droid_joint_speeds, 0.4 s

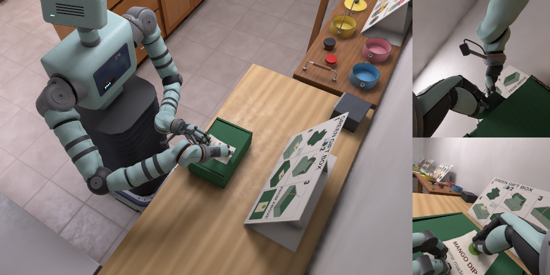R joints 58 36 -41 89 77 -55 45, 589 -15 100, -3 51 -86, 88 42 22, 0, tips 11 33 104, 18 40 105, 3 40 104. L joints 28 5 -50 101 -55 -73 99, 514 -23 105, 91 -1 -42, -42 -6 -91, 0, tips 11 -36 104, 16 -44 104, 2 -45 104. Torso joints 232. Base. Camera 883 -554 1130, -31 45 -84, 86 51 -4

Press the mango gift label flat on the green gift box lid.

[-0.01, 0.10, 0.01, 0.26, -0.04, -0.12, 0.25, 1.00, 0.000, 0.000, 0.000, 0.000, 0.000, 0.000, 0.000, 0.000, 0.000, 0.01, -0.01, 0.02, 0.03, 0.03, 0.00, -0.05, 0.94, -0.001, 0.019, 0.002, -0.002, -0.017, 0.002, 0.000, -0.016, 0.001, 0.000, 0.000, 0.000, 0.000]
